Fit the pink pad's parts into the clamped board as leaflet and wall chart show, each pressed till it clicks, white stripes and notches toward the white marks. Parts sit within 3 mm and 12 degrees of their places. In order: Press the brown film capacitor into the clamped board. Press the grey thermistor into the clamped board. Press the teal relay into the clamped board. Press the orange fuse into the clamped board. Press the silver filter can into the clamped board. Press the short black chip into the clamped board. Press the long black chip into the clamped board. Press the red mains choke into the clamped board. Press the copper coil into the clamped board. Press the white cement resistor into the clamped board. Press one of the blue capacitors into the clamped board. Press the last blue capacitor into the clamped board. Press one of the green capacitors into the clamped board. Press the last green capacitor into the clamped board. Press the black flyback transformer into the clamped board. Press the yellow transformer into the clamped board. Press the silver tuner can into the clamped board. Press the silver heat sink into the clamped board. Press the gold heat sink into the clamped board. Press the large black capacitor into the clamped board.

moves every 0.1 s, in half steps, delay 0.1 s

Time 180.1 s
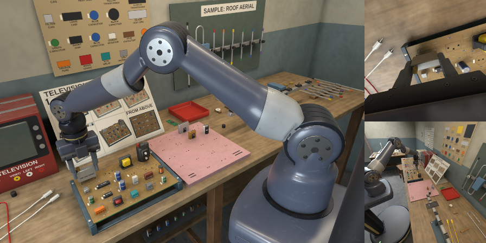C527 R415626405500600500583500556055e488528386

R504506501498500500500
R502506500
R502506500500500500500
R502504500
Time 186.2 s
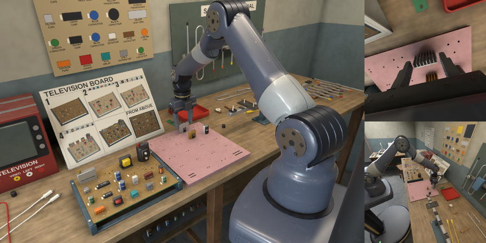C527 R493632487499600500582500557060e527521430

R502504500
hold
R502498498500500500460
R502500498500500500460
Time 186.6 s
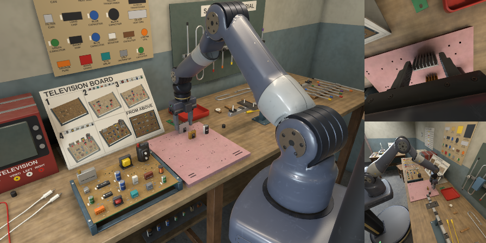C527 R493633487499600500582500557058e526522430

R500500498500500500460
R500500500500500500490
R502500500500500500490
R502500500500500500490
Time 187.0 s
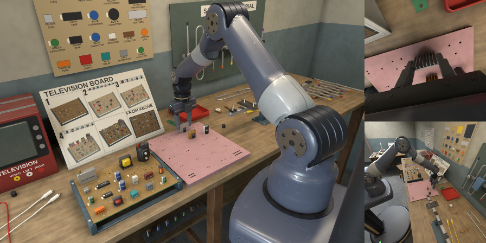C527 R493633487499600500582500557049e526522430

hold
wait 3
R502476498
R499454494
R490440474
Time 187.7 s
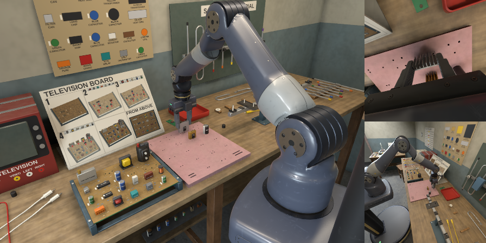C527 R493629486500600500582500557049e527519429

R478442448
R469452427
R464464416
R461468410
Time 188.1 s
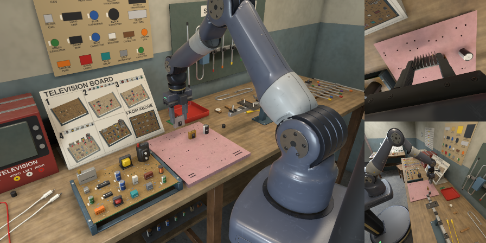C527 R486619472500600500582500557049e526509418

R463468410
R463468412
R461468408
R461470410
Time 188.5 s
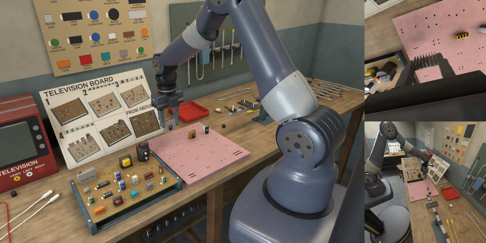C527 R478612452500600500582500557049e525501405

R463470412
R463468412
R461472410
R461486412
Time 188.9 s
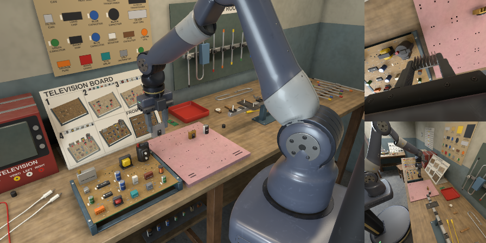C527 R469606432500600500582500557049e525497394

R464506416
R480544447
R493574479
R499576496
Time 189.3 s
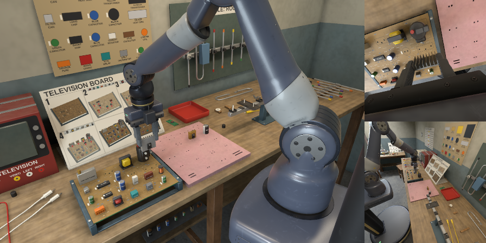C527 R464614420500600500582500557049e519499391

R502564500
R502544500
R502526500
R502510500
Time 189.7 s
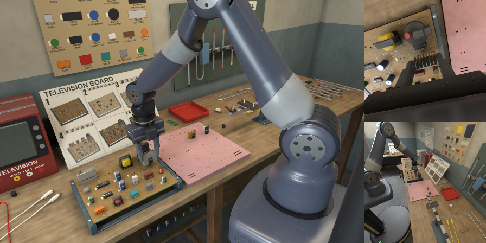C527 R464625420500600500582500557049e513503394

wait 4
R502498502
hold
R502500502
hold
hold
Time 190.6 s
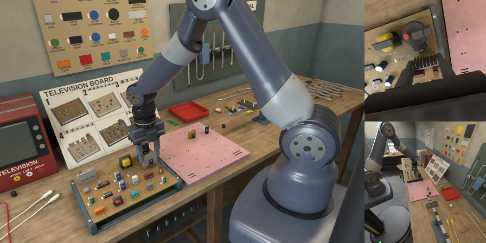C527 R464625420500600500582500557049e513504394

hold
R502502500
R502506500
R502508502
R502506502
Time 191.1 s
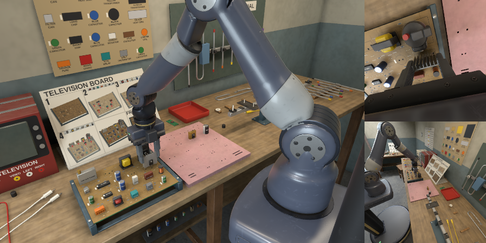C527 R464626420500600500582500557049e512504394

R502506500
R502506500
R502506500
R502504500
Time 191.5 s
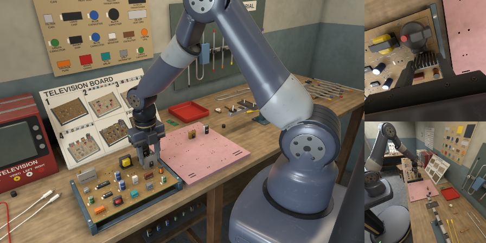C527 R464628420500600500582500557049e512505395

R502502500
R502500500
R502498500
R502496500
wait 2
R502496500498500500514
R502498500498500500511
hold
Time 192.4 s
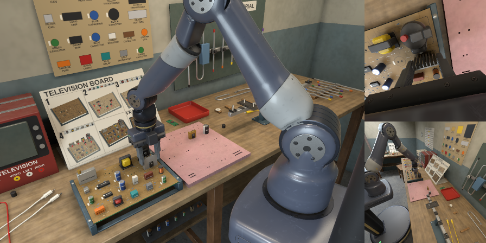C527 R464628420500600499582501557057e512505395

hold
hold
hold
R502474502
R502446502
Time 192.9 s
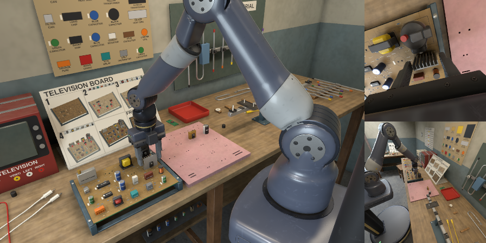C527 R464626420500600499582501557060e513504394

R508422506
R515420519500500500482
R534450548
R554490574
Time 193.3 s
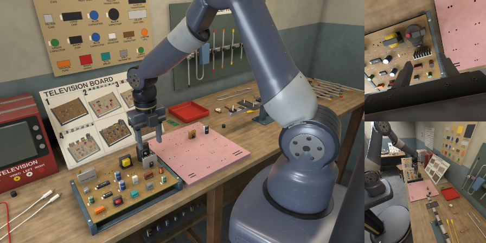C527 R468611425499600499582501557049e522498393

R565516586
R565522588
R562524584
R565524586
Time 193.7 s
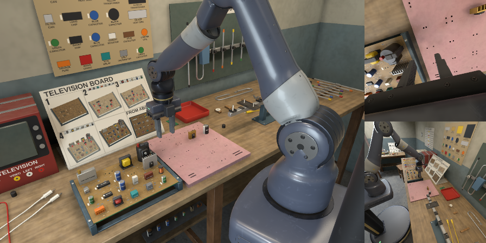C527 R481616444499600499582501557042e526500403

R565524586
R562524584
R560524583
R557522579
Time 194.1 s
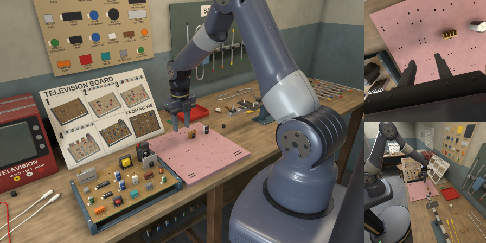C527 R494621463499600499582501557042e530504414

R548526565
R535530543
R517528521
R506522507
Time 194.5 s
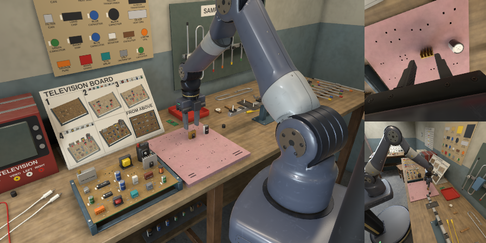C527 R501627474499600499582501557042e532510422

R502512500
hold
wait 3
R500500498
R499500496
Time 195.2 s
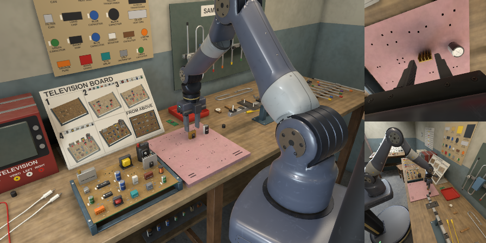C527 R502629474499600499582501557042e532511423

hold
hold
hold
R502508502
R504518501502500500500
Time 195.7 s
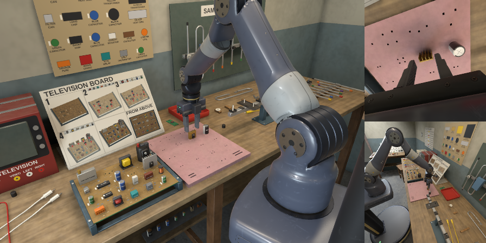C527 R501629473499600499582501557042e531511423

R504524499
R502524498
R500516500
R500508500
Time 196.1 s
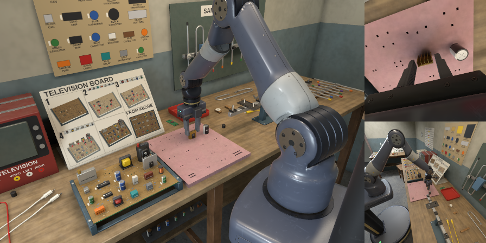C527 R502635474500600500582500557042e530514425

hold
hold
R502500500500500500460
R502500500500500500460
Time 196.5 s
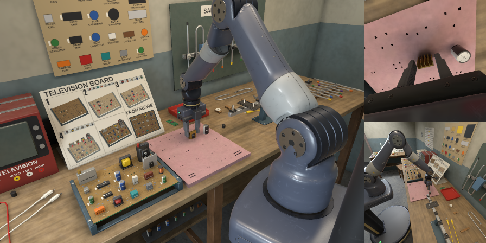C527 R502635474500600500582500557042e530514425

R502500500500500500461
R502498498
hold
hold
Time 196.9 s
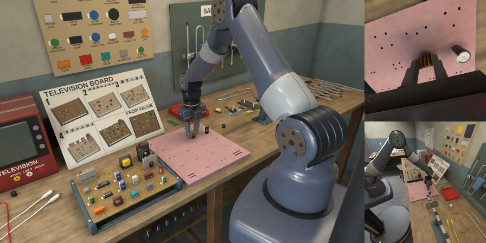C527 R502636474500600500582500557031e530514425

hold
R500476500
R500448500
R502422500
R497410497
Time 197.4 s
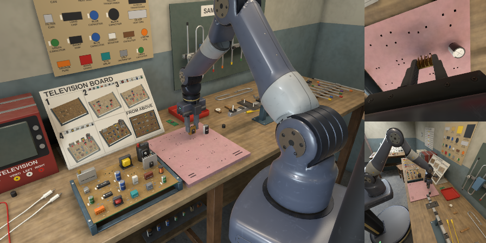C527 R502626474500600500582500557031e532509421

R477412481
R454428461
R437452447
R426472439
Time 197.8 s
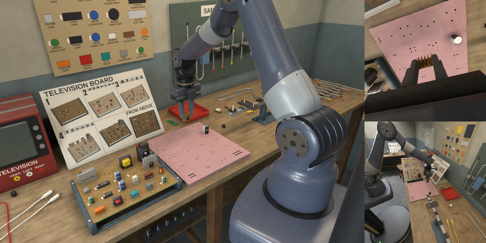C527 R493610467500600500582500557031e532502411

R419484434
R422492436
R419496434
R419498434
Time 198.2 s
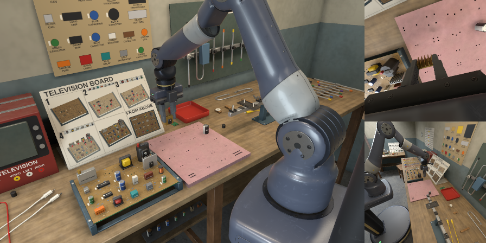C527 R475608452500600500582500557031e525501404

R419498434
R421498434
R422498436
R422500436
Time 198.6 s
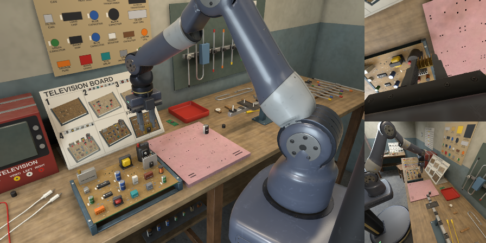C527 R458608438501600500582500557031e516503398

R419500434
R420502436
R422508438
R426518439
